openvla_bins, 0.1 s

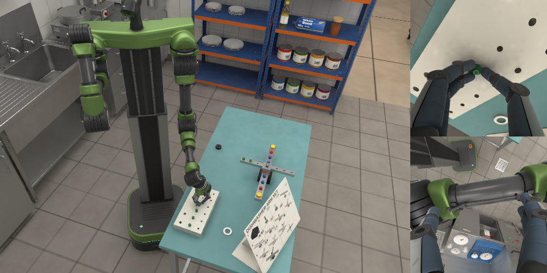R -493 -275 1448, -3 73 68, 16 67 -72, 126, tips 0 -75 146, 12 74 147, -12 74 147. L -25 378 1874, -13 76 64, 93 -13 34, 8, tips 0 12 146, 12 -13 147, -12 -13 147. Base. Camera 2451, 3 -74 -68

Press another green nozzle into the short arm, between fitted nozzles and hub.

128 128 128 128 128 128 255 128 128 128 128 128 128 128 128 128 128 128 128 128 128 128 0 128 127 127 128 128 128 128 128 128 128 128 128
